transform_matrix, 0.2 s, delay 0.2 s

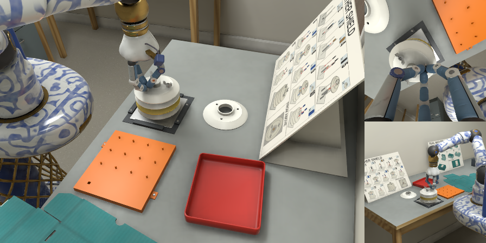R 384 120 106, 1 0 -100, -90 -43 -1, 6, tips 0 -10 145, 9 6 145, -12 3 145. Base. Camera 729 -473 614, -28 67 -69, 94 34 -6
matrix: 0.432 -0.902 0.008 0.384 -0.902 -0.432 -0.002 0.120 0.005 -0.006 -1.000 0.106; gripper: 0.006; thumb: 0.000 -0.010 0.145; index: 0.009 0.006 0.145; middle: -0.012 0.003 0.145
base: 0.000 0.000 0.000

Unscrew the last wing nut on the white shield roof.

matrix: -0.097 -0.995 0.006 0.383 -0.995 0.097 -0.005 0.120 0.005 -0.006 -1.000 0.115; gripper: 0.023; thumb: 0.000 -0.018 0.147; index: 0.016 0.009 0.147; middle: -0.018 0.012 0.147
